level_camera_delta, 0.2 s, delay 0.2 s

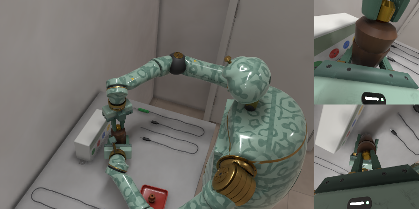R -99 1027 934, 0 100 1, 86 0 50, 23. L -100 1125 955, -5 26 96, 100 0 6, 62. Base. Camera 1199, 4 69 72, 100 -6 0

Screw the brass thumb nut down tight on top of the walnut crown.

R498502501500612501477 L500502500500500500490 B500500500
